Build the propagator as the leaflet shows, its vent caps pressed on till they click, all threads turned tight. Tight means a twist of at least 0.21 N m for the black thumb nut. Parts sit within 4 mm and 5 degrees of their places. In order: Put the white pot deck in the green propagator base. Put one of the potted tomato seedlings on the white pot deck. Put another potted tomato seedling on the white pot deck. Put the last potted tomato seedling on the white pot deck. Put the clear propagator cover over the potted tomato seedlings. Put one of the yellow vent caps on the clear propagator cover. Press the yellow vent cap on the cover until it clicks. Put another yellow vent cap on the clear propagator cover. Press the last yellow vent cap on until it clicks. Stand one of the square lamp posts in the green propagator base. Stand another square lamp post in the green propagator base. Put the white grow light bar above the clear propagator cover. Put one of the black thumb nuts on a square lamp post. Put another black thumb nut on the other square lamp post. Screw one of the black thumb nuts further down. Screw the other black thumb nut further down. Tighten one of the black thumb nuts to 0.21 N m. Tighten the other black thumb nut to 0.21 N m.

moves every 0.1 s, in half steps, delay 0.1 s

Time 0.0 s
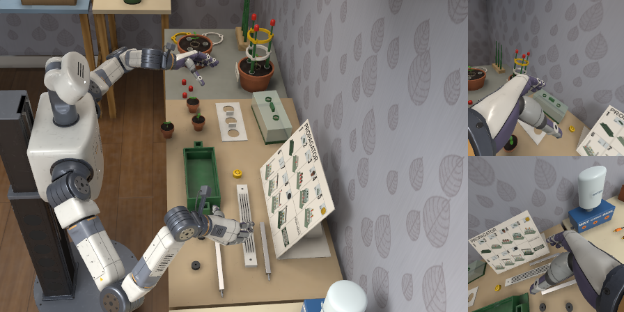C545 R523803490521557580591519462096t515488623i521606624m504606625r487607622l472604602e447841443 L499793651581553475462516409096t515512623i521394624m504394625r487393622l472396602e410819695

hold
R500496500 L500496500
R500488500e500488500 L500488500e500488500
R500474500e500474500 L500476500e498474501
R500462500e500462500 L500462500e498462501
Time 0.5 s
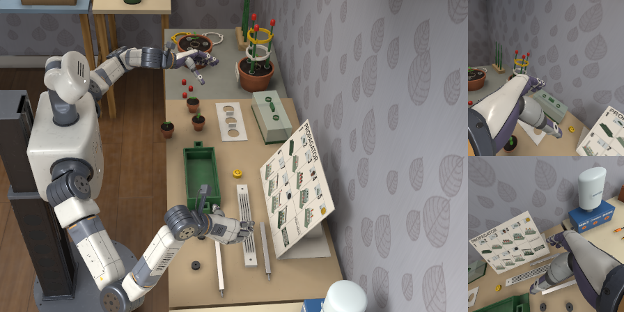C545 R523800490521557580591519462096t515488623i521606624m504606625r487607622l472604602e447838443 L499791651581553475462516409096t515512623i521394624m504394625r487393622l472396602e410816695

R500452500e502454499 L500452500e504458500
R500446500e504448498 L500446500e508454498
R500450500e504450498 L500450500e506456499
R500458500e500458500 L500456500e502458499
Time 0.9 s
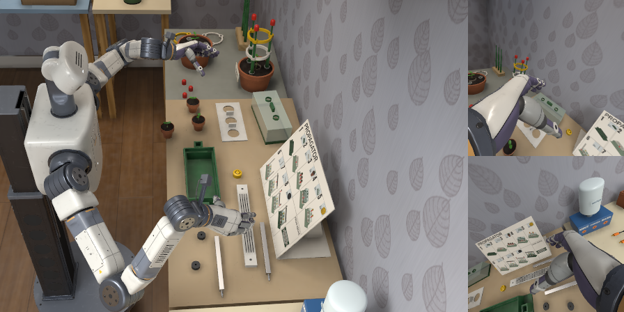C545 R523790490521557580591519462096t515488623i521606624m504606625r487607622l472604602e447828442 L499780651581553475462516409096t515512623i521394624m504394625r487393622l472396602e411807695

R500462500e498460501 L500460500e498458501
R500458500e498458501 L500458500e498458501
R500456500e500456500 L500458500e498456501
R500456500e500458500 L500458500e500458500
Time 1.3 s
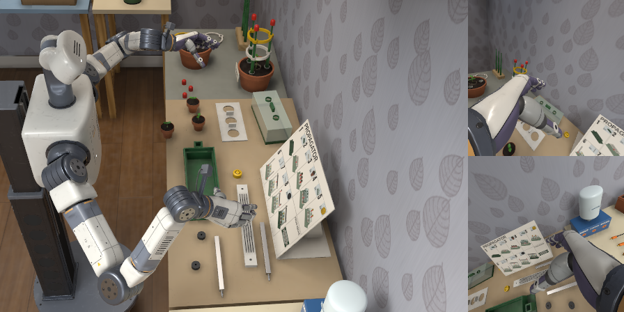C545 R523781490521557580591519462096t515488623i521606624m504606625r487607622l472604602e447819442 L499771651581553475462516409096t515512623i521394624m504394625r487393622l472396602e411798695

R500458500e500458500 L500458500e500458500
R500458500e500458500 L500458500e500456500
R500462500e498460501 L500460500e498458501
R500458500e500458500 L500456500e500458500
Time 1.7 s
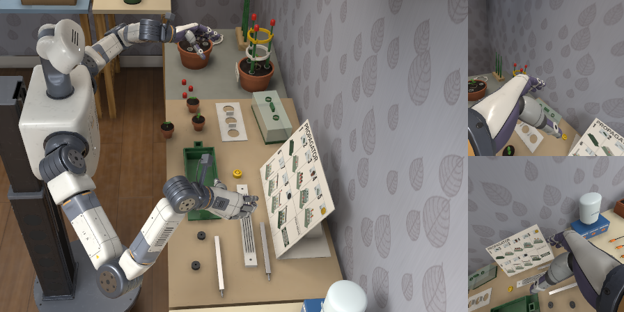C545 R523772490521557580591519462096t515488623i521606624m504606625r487607622l472604602e447810442 L499762651581553475462516409096t515512623i521394624m504394625r487393622l472396602e411789695

R500458500e500458500 L500456500e500458500
R500458500e500458500 L500458500e500458500
R500464500e496462502 L500464500e496458500
R500472500e495470503 L500474500e490462503
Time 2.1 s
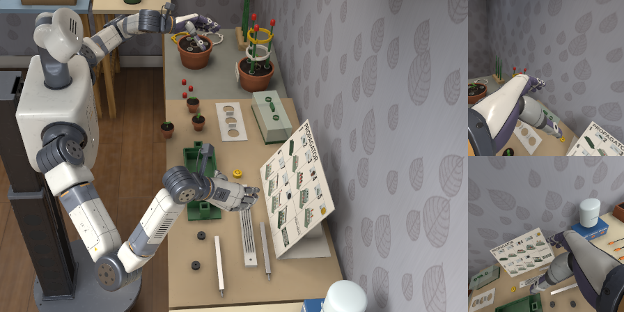C545 R523764490521557580591519462096t515488623i521606624m504606625r487607622l472604602e447801443 L499754651581553475462516409096t515512623i521394624m504394625r487393622l472396602e411780695

R500486500e495484503 L500488500e492478502
hold
hold
hold
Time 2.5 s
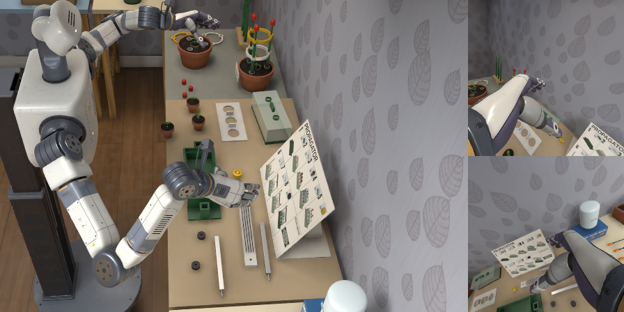C545 R523762490521557580591519462096t515488623i521606624m504606625r487607622l472604602e446799443 L499752651581553475462516409096t515512623i521394624m504394625r487393622l472396602e409778695

L500498500 B500499493
B500498477
B500497462
B500497457
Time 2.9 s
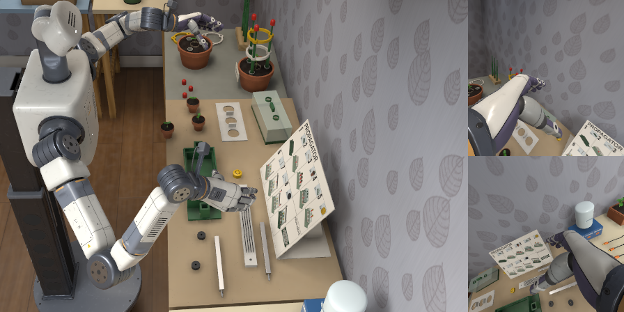C545 R518762481526557578588519457096t515488623i521606624m504606625r487607622l472604602e440799438 L504752643580553470456516411096t515512623i521394624m504394625r487393622l472396602e418778693

B500497466
B500498483
hold
R499498507
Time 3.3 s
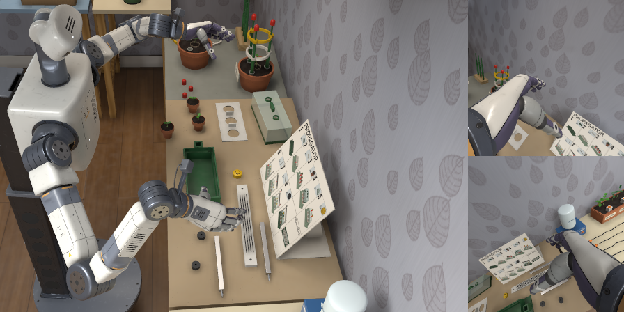C545 R513762470531557577585519452096t515488623i521606624m504606625r487607622l472604602e432799434 L510752633578553465451516415096t515512623i521394624m504394625r487393622l472396602e427778689

hold
hold
hold
hold
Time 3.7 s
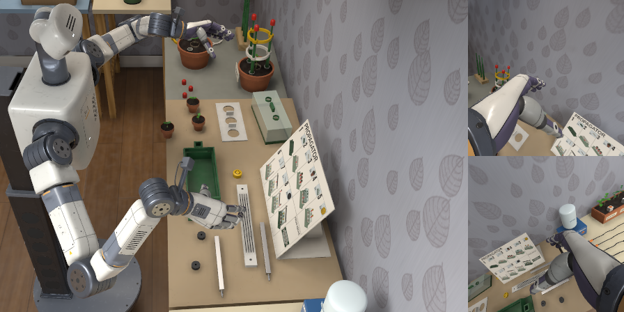C545 R514762471530557577585519452096t515488623i521606624m504606625r487607622l472604602e432799434 L509752634578553465451516414096t515512623i521394624m504394625r487393622l472396602e426778689

hold
hold
Lm500501500
Li498500500m500515500r500508501l500501501
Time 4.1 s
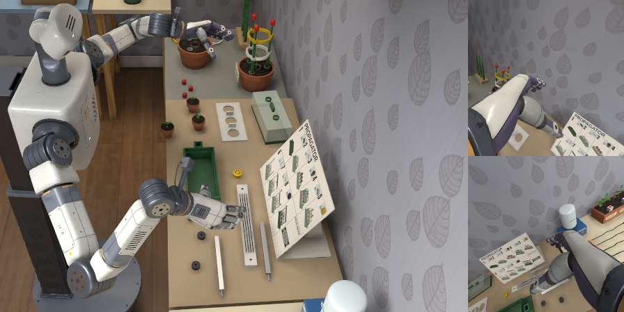C545 R513762471530557576585519452096t515488623i521606624m504606625r487607622l472604602e432799434 L509752634578553465451516414096t515512623i521394624m504394625r487393622l472396602e426778689

Li496500500m500547485r500538496l502520507
Li495500500m501555465r502563471l505552498
Lm502542453r502554450l507562471
Li498500500m502518464r502527451l505541452
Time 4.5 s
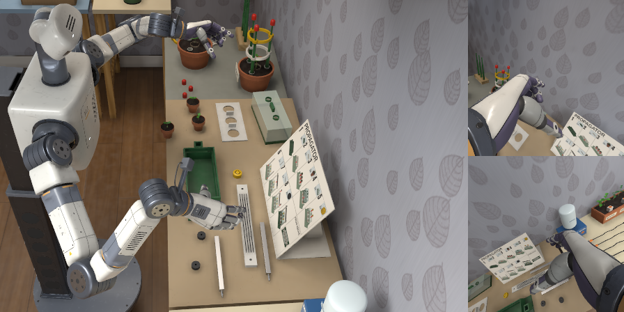C545 R513762471530557576585519452096t515488623i521606624m504606625r487607622l472604602e432799434 L509752634578553465451516414074t515512623i516395624m505452592r489455594l477448600e426778689

Lr501505473l502514462
Ll500500482
Lr500499497
Ll501500498
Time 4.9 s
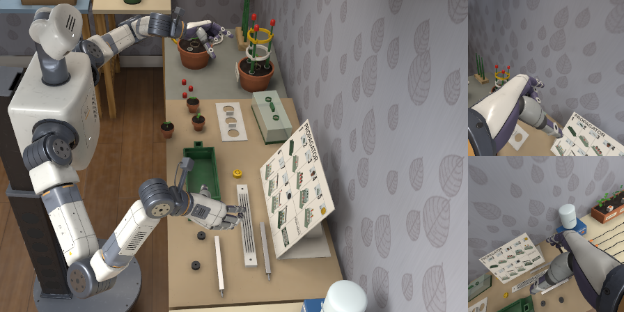C545 R513762471530557576585519452096t515488623i521606624m504606625r487607622l472604602e432799434 L509752634578553465451516414072t515512623i516395624m506457575r490460567l478461561e426778689

Ri501500500r500492501l500499501
Ri502500500m501500500r500462496l502480507 Ll500500499
Rm502500500r502437471l505448498
Ri502500500m502500500r502447450l507438471
Rr502474451l505459452
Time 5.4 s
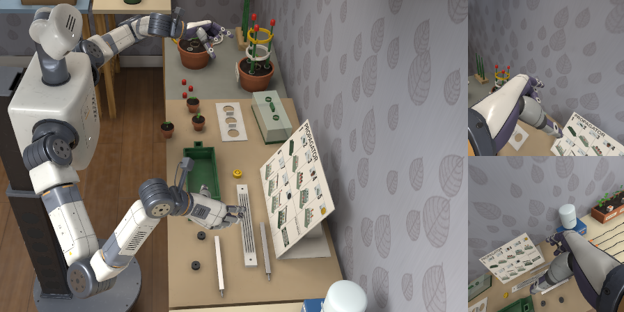C545 R513762471530557576585519452096t515488623i523605624m505606625r488553606l475566607e432799434 L509752634578553465451516414072t515512623i516395624m506457575r490460566l478461560e426778689

Rr501495473l502486462
Rl500500482
hold
Rr500500498l501500498 L502508504504504505500t500497501i500503501
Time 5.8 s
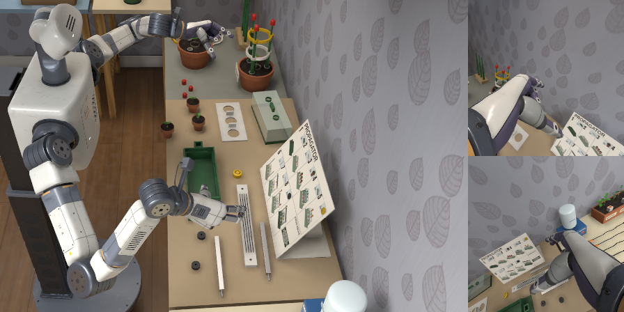C545 R513762471530557576585519452096t515488623i524605624m506606625r490540568l478538561e432799434 L509752634578553465451516414072t515512623i516395624m506457575r490460566l478461560e426778689

Rl501501499 L504520509512512512500t500491503i500509503m500500498r500500498l501499498
L507532514524520522500t500496501i500504501m500500499r501500500l501500500
L510540520533528531500t500501499i500498499
L512548521538532537500t500504499m500500501r500500501l500500501
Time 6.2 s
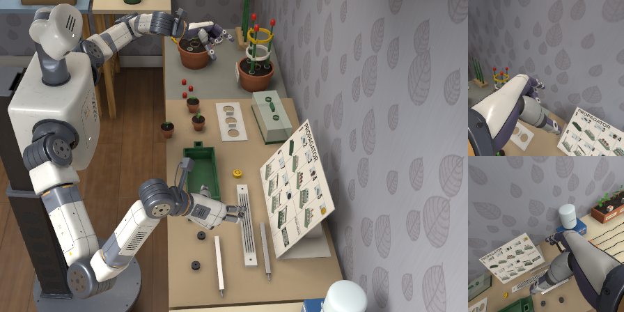C545 R513762471530557577585519452096t515488623i524605624m506606625r490540566l479539560e432799434 L510757636567565465440520422063t515506625i516401626m506457573r490460565l479461559e421774692

L514550520539534539500
L518560523538538537500
L517574527536546534500
L516580532532550529500
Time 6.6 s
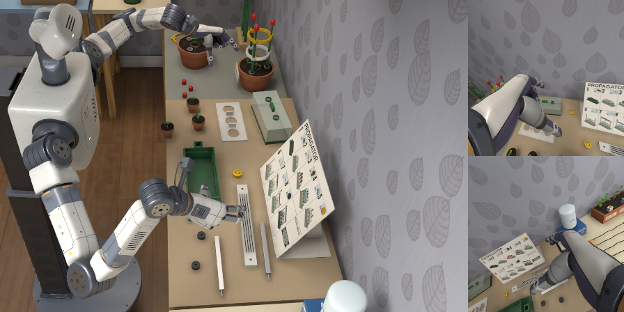C545 R514762471530557577585519452096t515488623i524605624m506606625r490540566l479539560e432799434 L512770641537589472417518447069t515510624i516396624m506457574r490460566l479461559e420772692

L516578532529552528500
L515580531527554525500
L517588530526556521500
L516592532524558517500
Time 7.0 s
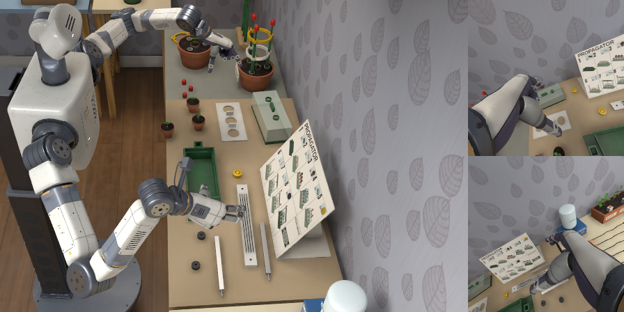C545 R513762471530557576585519452096t515488623i524605624m506606625r490540566l479539560e432799434 L514788648510598483401507485069t515510624i516396624m506457574r490460566l479461559e419773692

L515584531522562514500
L513586532520564508500
L514590533515564504500
L512594534513564500500
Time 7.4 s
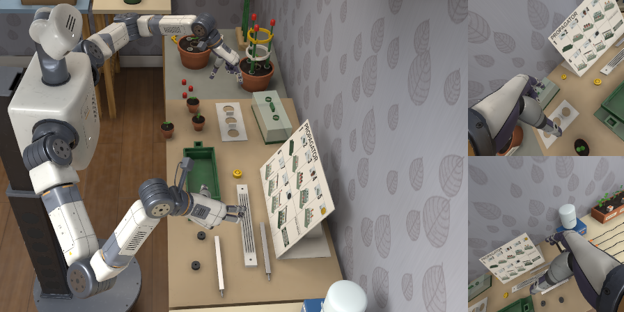C545 R513762471530557576585519452096t515488623i524605624m506606625r490540566l479539560e432799434 L517806655496600496404497529069t515510624i516396624m506457574r490460566l479461559e421778691

L509590533511566495500
L508592536510564489500
L509602542509560482500
L510612544509558478500
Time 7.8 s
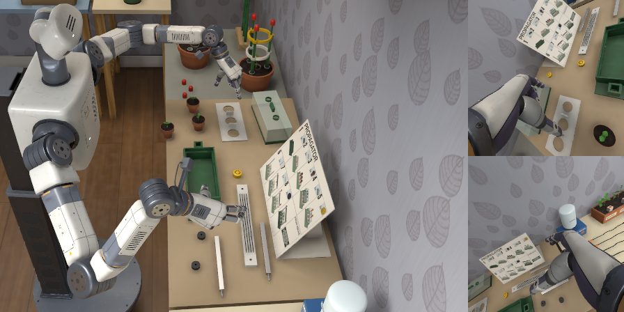C545 R513762471530557576585519452096t515488623i524605624m506606625r490540566l479539560e432799434 L519826663501600505427497568069t515510624i516396624m506457574r490460566l479461559e423786688

L511618546508558472500
L511616546509554469500
L508612545512548465500
L507592537514540464500
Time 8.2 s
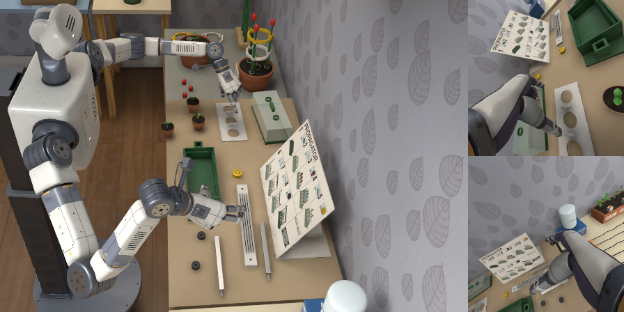C545 R514762471530557576585519452096t515488623i524605624m506606625r490540566l479539560e432799434 L522850672523597506459504591069t515510624i516396624m506457574r490460566l479461559e425797682

L502572528515534466500
L501552521515528471500
L502540517511520477500
L503526512506512486500
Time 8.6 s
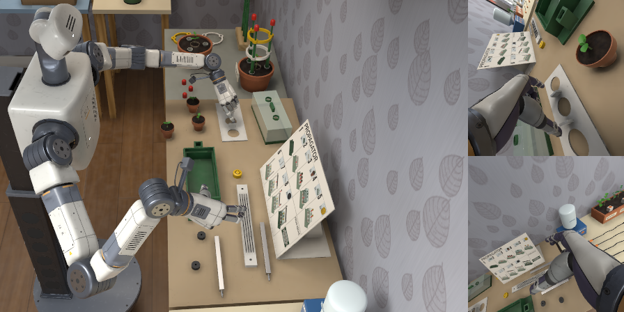C545 R513762471530557576585519452096t515488623i524605624m506606625r490540566l479539560e432799434 L523864678545589507482501598069t515510624i516396624m506457574r490460566l479461559e425803678

L502512504504506494500
hold
hold
L500500500
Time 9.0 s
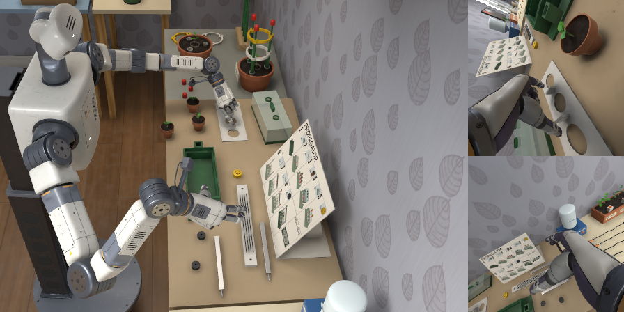C545 R514762471530557576585519452096t515488623i524605624m506606625r490540566l479539560e432799434 L524867679550587507486500599069t515510624i516396624m506457574r490460566l479461559e425804678

hold
hold
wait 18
L502514499t500489501i500510502
L503526496t500486501
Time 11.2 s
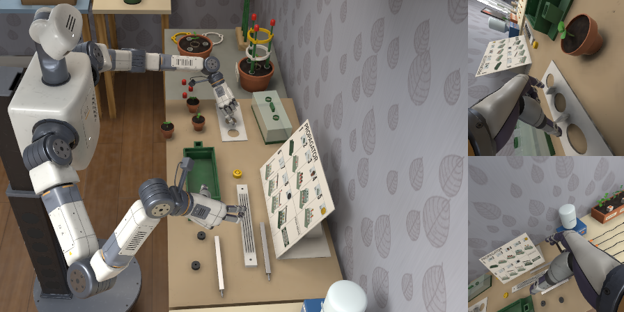C545 R513762471530557577585519452096t515488623i524605624m506606625r490540566l479539560e432799434 L524867679550587508486500599068t515510624i516396624m506457574r490460566l479461559e425805677

L503526496
L502514499t500501500i500504500
L500508500t501497501i500507501m500500499
Lt501489501i500514501m500500497r500500497l501500498
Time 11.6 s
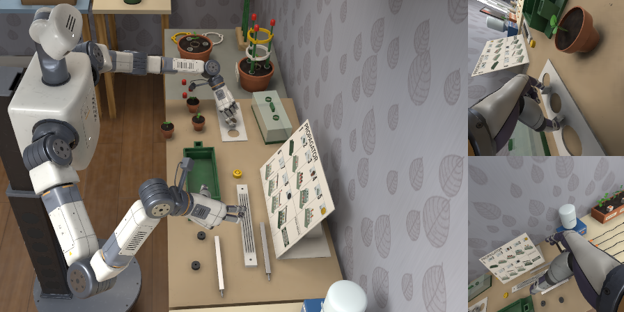C545 R513762471530557577585519452096t515488623i524605624m506606625r490540566l479539560e432799434 L524871679550587507486500599056t515501625i515404625m506457574r490460566l479461559e427806675

Lt501480501i501519502
Lm500500497r500500497l501500497
Lt501480500i501519501m500500497r500500497l501500497
L500500500m500500497
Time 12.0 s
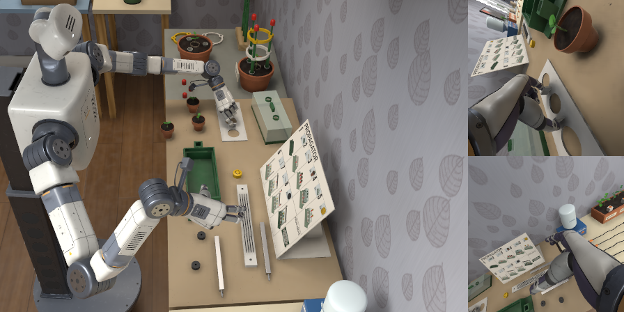C545 R513762471530557577585519452096t515488623i524605624m506606625r490540566l479539560e432799434 L524871679550587507486500599053t515500625i515406626m506457571r490460563l479461557e427806675

L499496498m500500497r500500497l500500498e499492507
L498476496m500500497r500500497l500500498
L497452488
L489430468500500500500t500481500m500500497r500499497l500499498
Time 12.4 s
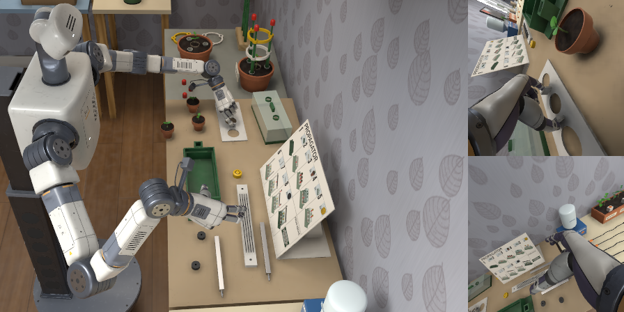C545 R514762471530557576585519452096t515488623i524605624m506606625r490540566l479539560e432799434 L524868678549587507486500599053t515500625i515406626m506457567r490460559l479461554e424804678

L482418444499502503500
L473426417500502504500
L469442399m500499498r500499499l500499499
L464458384500502504500e472468525
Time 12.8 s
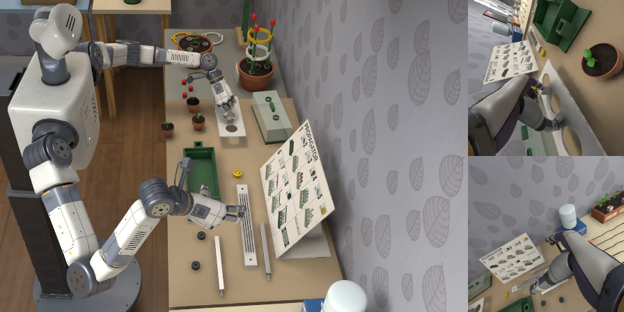C545 R513762471530557577585519452096t515488623i524605624m506606625r490540566l479539560e432799434 L520853665548588508486499599053t515500625i515407626m506457564r490459557l479460552e416797685

L463464382500502504500
L462470380500502504500m500499499r499499499l500499499
L462474380500500504500
L462476380500500504500
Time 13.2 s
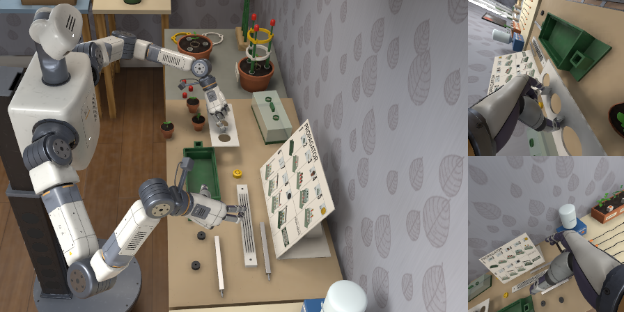C545 R513762471530557577585519452096t515488623i524605624m506606625r490540566l479539560e432799434 L512846640545589508487497599054t515500625i515407626m506455563r490458556l478459551e415793687

L462476380500502504500
L462478380500502504500
L462486380500500504500
L463498382500500504500
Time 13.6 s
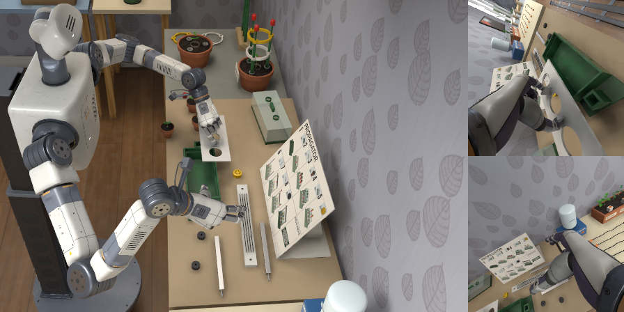C545 R513762471530557576585519452096t515488623i524605624m506606625r490540566l479539560e432799434 L505842616543590509488496599054t515500625i515407626m506455562r490458556l478458551e420799683

L466512392500502504500
L472526409
L476534427499500503500
L483534451
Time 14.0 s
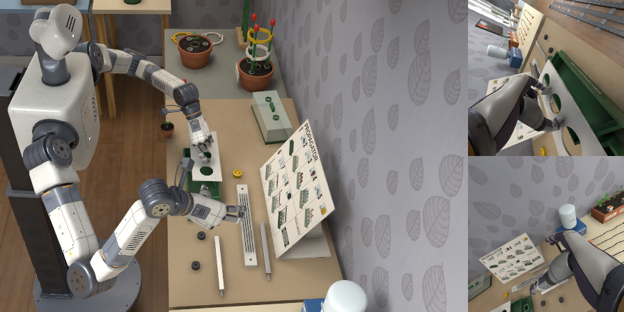C545 R514762471530557576585519452096t515488623i524605624m506606625r490540566l479539560e432799434 L498845594541591509488496599054t515500625i515407626m506455562r490458556l478458551e425810673

L489528468
L495516485
hold
hold
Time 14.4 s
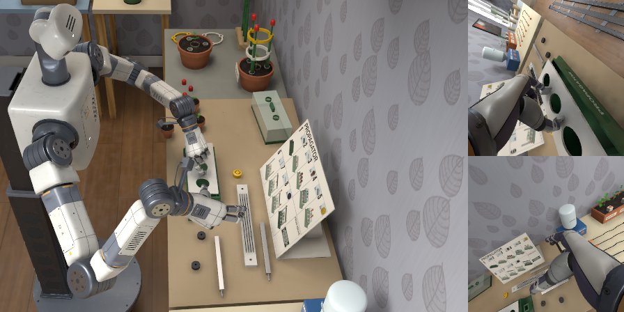C545 R513762471530557576585519452096t515488623i524605624m506606625r490540566l479539560e432799434 L496850588540591509488496599054t515500625i515407626m506455562r490458556l478458551e425813670

hold
hold
L500498500502500499500
L500500500
L500506500
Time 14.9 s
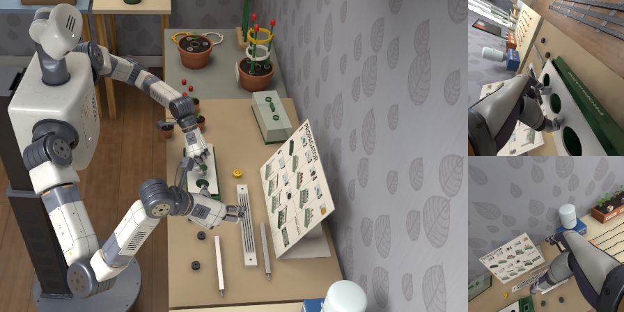C545 R513762471530557576585519452096t515488623i524605624m506606625r490540566l479539560e432799434 L496850588540591509488495599054t515500625i515407626m506455562r490458556l478458551e425813670

L500510500
L500512500
L503508496
L506506495
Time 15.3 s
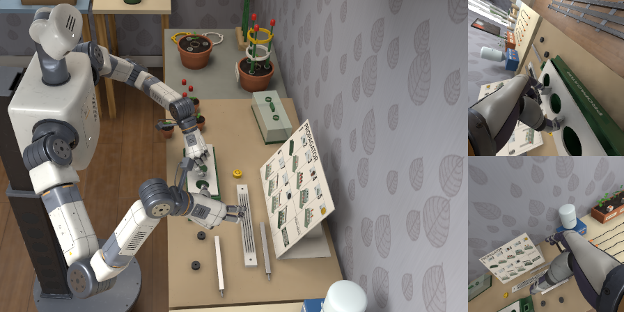C545 R513762471530557576585519452096t515488623i524605624m506606625r490540566l479539560e432799434 L496852588540591509488495599054t515500625i515407626m506455562r490458556l478458551e425814670

L508504494t499480500r500499500
L503508496500500496500
L499510498497500490500
L494512501497500488500
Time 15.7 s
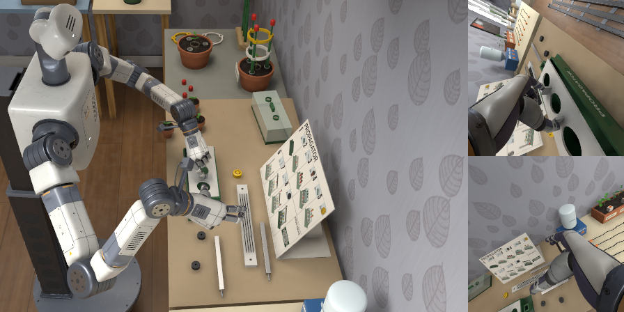C545 R514762471530557577585519452096t515488623i524605624m506606625r490540566l479539560e432799434 L498854587542590509488496599054t515500625i515407626m506455562r490457556l478458551e424815669

L495512503497500488500
L496512502497500488500
L496510502
L498510501498500496500
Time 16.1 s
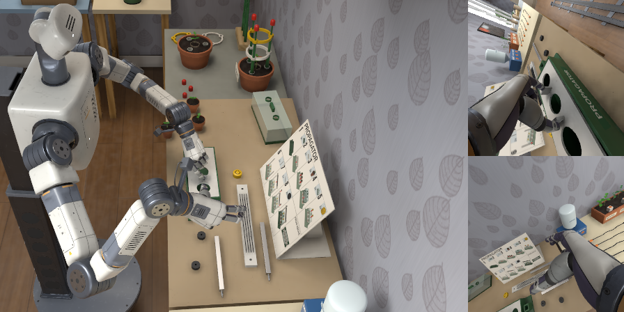C545 R513762471530557577585519452096t515488623i524605624m506606625r490540566l479539560e432799434 L497856587549587507488499599054t515500625i515407626m506455562r490457556l478458551e419816670

L498512501
L498512501
L498508501
L498504501
